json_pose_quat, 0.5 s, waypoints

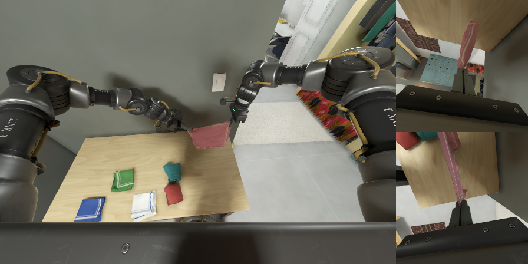R 590 -178 1105, -1 14 -99, 100 9 0, 2. L 568 45 1101, 6 -70 -71, 100 9 0, 2. Base. Head 0 52. Camera 126 0 1636, 61 0 -79, 0 -100 0
{"right": {"position": [0.590, -0.178, 1.105], "rotation": [0.049, -0.673, -0.737, -0.048], "gripper": 0.002}, "left": {"position": [0.568, 0.045, 1.101], "rotation": [0.281, 0.623, 0.682, -0.259], "gripper": 0.002}, "base": [0.000, 0.000, 0.000], "head": [0.000, 0.909]}

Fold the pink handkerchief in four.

{"right": {"position": [0.590, -0.179, 1.103], "gripper": 0.000}, "left": {"position": [0.568, 0.045, 1.099], "rotation": [0.282, 0.621, 0.684, -0.258], "gripper": 0.000}}
